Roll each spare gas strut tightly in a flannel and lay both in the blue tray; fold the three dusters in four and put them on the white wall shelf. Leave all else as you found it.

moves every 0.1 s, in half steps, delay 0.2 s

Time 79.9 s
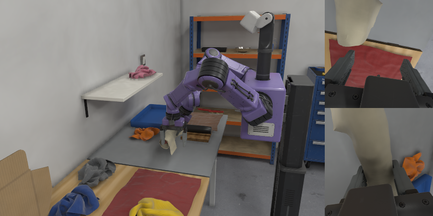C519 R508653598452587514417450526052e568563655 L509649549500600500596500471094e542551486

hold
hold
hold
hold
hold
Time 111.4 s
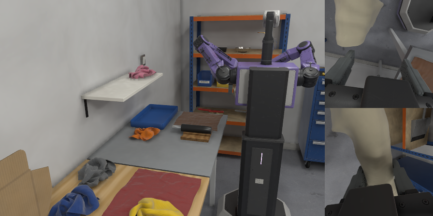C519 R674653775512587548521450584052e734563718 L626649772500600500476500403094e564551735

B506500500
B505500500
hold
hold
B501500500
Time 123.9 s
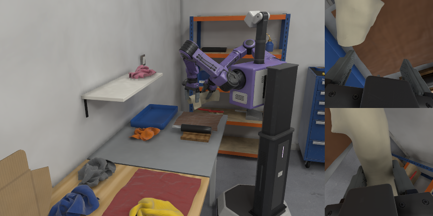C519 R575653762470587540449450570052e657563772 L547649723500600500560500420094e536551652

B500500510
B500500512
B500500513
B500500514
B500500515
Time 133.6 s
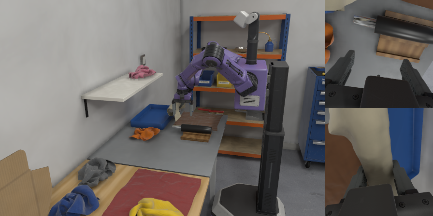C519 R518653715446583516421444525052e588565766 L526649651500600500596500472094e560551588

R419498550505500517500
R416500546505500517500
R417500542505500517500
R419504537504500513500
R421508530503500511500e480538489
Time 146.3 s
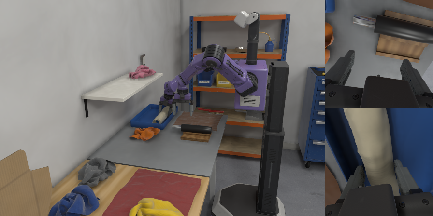C519 R497676729477597507408476529061e579591762 L526649651500600500596500472094e560551587

R506460500e508480512
R506460498
R504472499
hold
hold
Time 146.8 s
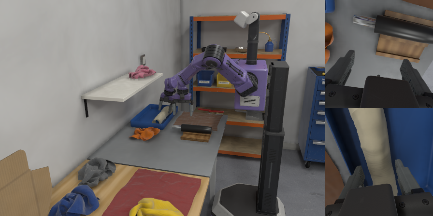C519 R498669729477597507408476529064e580587763 L526649651500600500596500472094e560551587

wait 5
R500502500
hold
hold
hold
R518490503 L507502502500514500497
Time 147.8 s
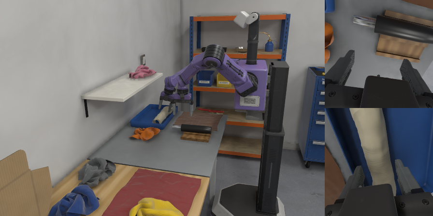C519 R498667729477597507408476529064e580586763 L526649651500600500596500472094e560551587

R533480507 L512506505500526500494
R545470511 L517508507500536500500
R550468512 L517508509500540500497
R552470513 L517510507500542500500
R555474515e533472540 L517512507500542500500
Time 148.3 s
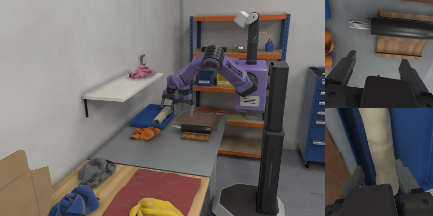C519 R503664730476597507408475529064e582583767 L528650652500600500591500458085e559552587

R558478520499500496500e536478543 L519512507500542500500
R564484525498500494496e539482545 L519514507500544500496
R569486529498500492500e543482545 L519516507500546500500
R574490530499500490500e545484545 L519516509500546500500
R574492532499500490500 L521518506500546500500
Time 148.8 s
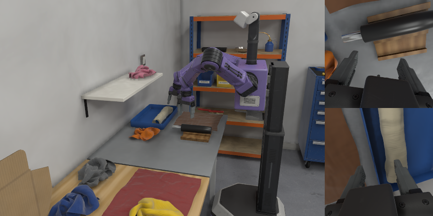C519 R515659734478597506407477529060e590576776 L532652654500600500573500432081e557555586

R574494532498500488497 L521518506502546499497
R575494534497500489500 L521518506502546499500
R575492534497500489500 L521518506500546500500
R575492534497500490500 L519518509500546500500e487520500
R575492534497500490496 L519518509500546500496e487522500
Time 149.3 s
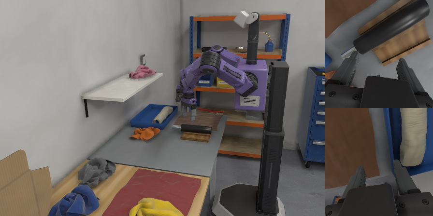C519 R531658741484599505406484530057e600573785 L536656655500600500546500411078e555558585

R574494532497500490500 L519518507500546500500e487522500
R574492532499500490500 L519516507500546500500e488518502
R574492532499500490500 L521516506500546500500
R575492534499500490497 L519518507500546500496
R575492534497500489500e569516534 L521518506500546500500
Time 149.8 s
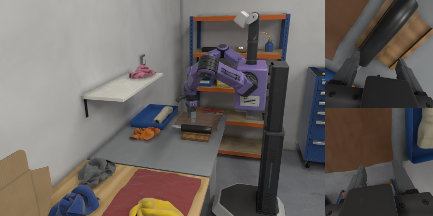C519 R546656747490600503405490530053e613572793 L540660657500600500514500401074e552562585

R575492534497500489500 L519518509500546500500
R575494534497500489500 L521518508500546500500
R570494531499500490500 L519516507500544500500
R551496522 L514512504502530499500
R526496511501500496497 L507506502502516499497
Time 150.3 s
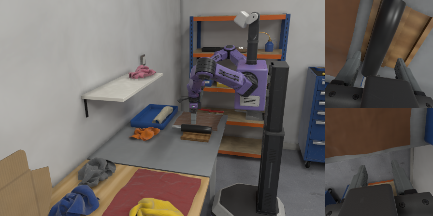C519 R562654754497600500405497530050e628575800 L544664658500600500480500402070e550565587

R509498503499500498497 L502502499500506500497
hold
L500500500500500500500
hold
hold
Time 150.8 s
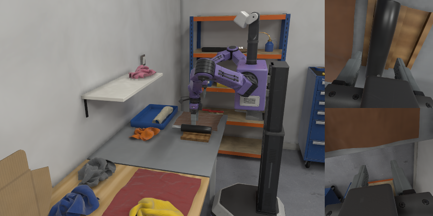C519 R567654756500600500405500530047e634577802 L545665658500600500470500405067e549566587

hold
L498536499e486522508
L496568499e475536520
L496578499e472540525
L496558501e481530520
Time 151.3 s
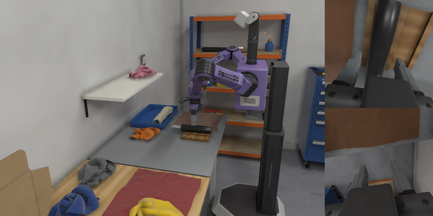C519 R567654756500600500405500530047e634577802 L545668659500600500470500405067e549567587

L498532501
hold
L502504499
R500500500 L502500499500500500460
L500500500500500500460
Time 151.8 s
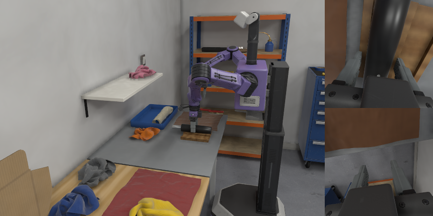C519 R567654756500600500405500530047e634577802 L545677659500600500470500405067e545573591

L500500500500500500460
L500500500500500500490
L500500500500500500490
L500500500500500500490
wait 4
R500496500e498496501 L500496500e500496500
R500482500e498484501 L500482500e500484500
R500464500e500466500 L500462500e500464500
R502446499e500450500 L500442500e503446497
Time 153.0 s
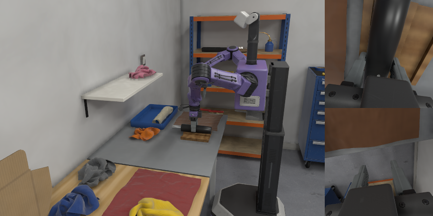C519 R567654756500600500405500530047e634577802 L545677659500600500470500405049e545573591

R502436499e500442500 L502430501e503438497
R502438499e500442500 L502426501e505434496
R502446499e498446501 L501436502e501440498
R501464502e498458501 L500456500e500456500
hold
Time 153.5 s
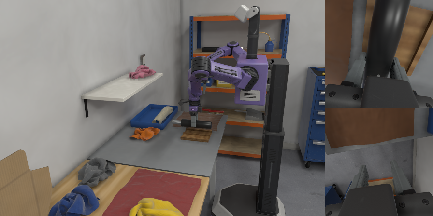C519 R567643756500600500405500530047e634568802 L545667659500600500470500405049e545563591

hold
R502500499
hold
hold
hold
R510502499500502500500 L506492519500492500500
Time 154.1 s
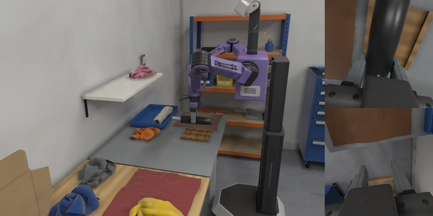C519 R567639756500600500405500530047e634563802 L545662659500600500470500405049e545558591

R518508499 L512492538500484500500
R527512500 L516492554500476500500
R530516501500502500500 L519494557500474500500
R531516499 L519496557501468502500e489494560
R528518496 L521498554500464500500
R527518494 L519500555500458500500
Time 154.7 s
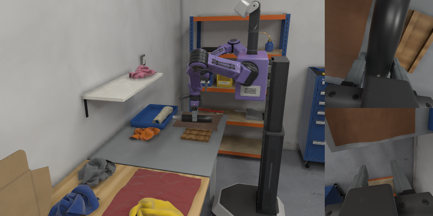C519 R570641756500600500405500531047e637564803 L547662666500600500481500402049e543556599

R527520494 L519502555500456500500
R528520496 L519502557501456502500
R528520496 L521502556500456500500
R528520496 L519502555500456500500e503500564
R528520496 L519502555500456500500
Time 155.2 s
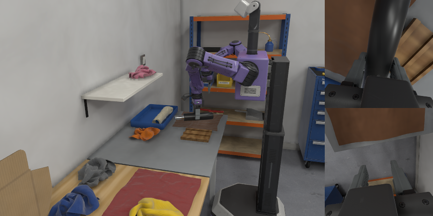C519 R576645755500600500405500532047e641567804 L551664677500600500512500401049e541555614

R527520494 L519504555500456500500
R527520494 L519504555502456501500
R530520495 L521502554500456500500
R528518496 L521502554500456500500e514504559
R528518496 L521502554500456500500
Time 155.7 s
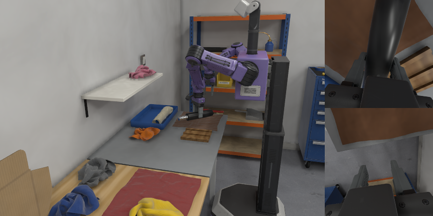C519 R582649754500600500405500532047e645571805 L554665689500600500543500410049e543555628

R525518494 L519504555501456502500
R522516496 L519502555502456501500
R516512497 L518502551502458499500
L513500536500470500500
R504504499 L508498519
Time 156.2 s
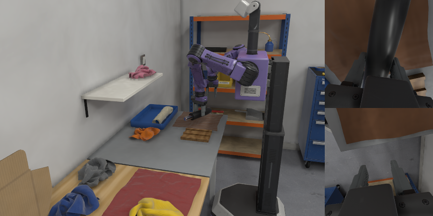C519 R587653753500600500405500532047e649575805 L558667701500600500570500429049e546556640

hold
hold
hold
hold
hold
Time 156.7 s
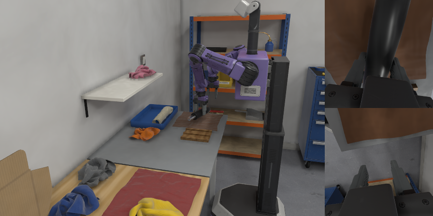C519 R588654753500600500405500532047e650576805 L560668706500600500579500439049e548556646

L507498517500486500500
L512502534502470499500e512510532
L517506549502460499500e518516545
L520510552502458499500
L518524545500464500500
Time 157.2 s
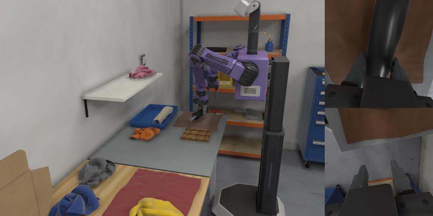C519 R588654753500600500405500532047e650576805 L561669709500600500585500447049e549556648

L512534532500470500500e511536536
L507536517e499540519
L502528506e491536505
L500522500e492528502
L499516498
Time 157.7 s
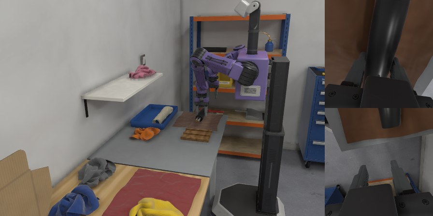C519 R588654753500600500405500532047e650576805 L564676717500600500595500467049e552563656

L501510498
R502498499
hold
hold
hold
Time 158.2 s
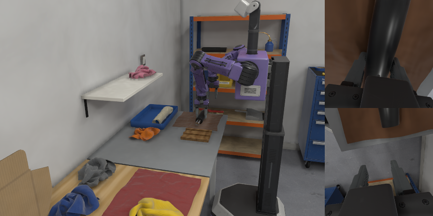C519 R588654753500600500405500532047e649576805 L564679717500600500595500468049e551567656

L500500500500498500510
hold
L502500499500500500507
hold
L501502498500500500506
L500500500
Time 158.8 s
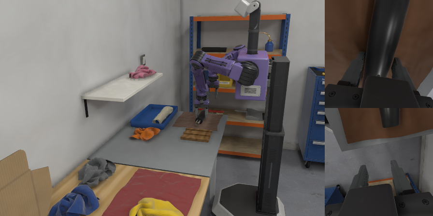C519 R588654753500600500405500532047e650576805 L564679717500600500595500468056e551567657

hold
hold
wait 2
R498514494 L499478496
R498528488 L498456492
R499538482500502500500 L497438490
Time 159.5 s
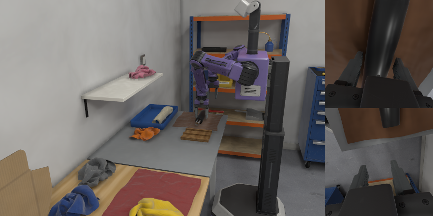C519 R588654753500600500405500532047e650576805 L564679717500600500595500468062e551567657

R498538480 L498438488500500500497
R501538475e453492497 L506456471
R504536472500500500500e451496496 L515476454e495466468
R507534467e450498494 L523492439500500500500e495470468
R507532467 L523498432500500500496
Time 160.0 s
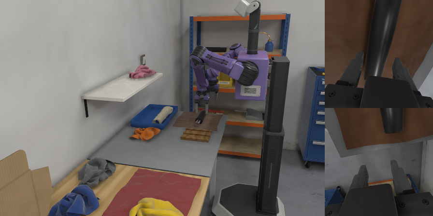C519 R588661750500600500405500532047e641573805 L564669714500600500595500468059e551558653

R508534464 L525500432
R508534464 L525502432500500500497
R510534457 L531512436
R510532449 L532522440500500500497
R512532442 L537532443e507494508
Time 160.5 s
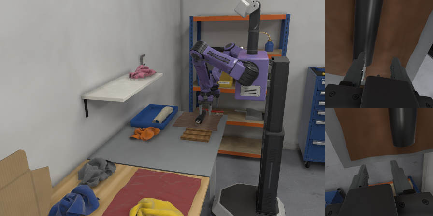C519 R589669743500600500405500532047e630572804 L569668701500600501595500468052e551552646

R511532440 L538534445498500499497
R512532438e424522469 L539534444
R511532440e429530465 L536536447
R513534452e446534473 L526542463500500500500
R509536468 L515548481e494534521
